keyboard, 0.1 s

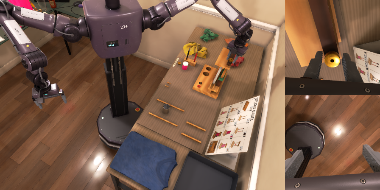R -436 841 574, 0 100 0, -95 0 -30, 110. L 628 874 981, 1 100 -1, 67 -1 -74, 37. Base. Camera 2000, 3 80 61, 100 -3 0

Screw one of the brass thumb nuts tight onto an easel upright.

L> q11
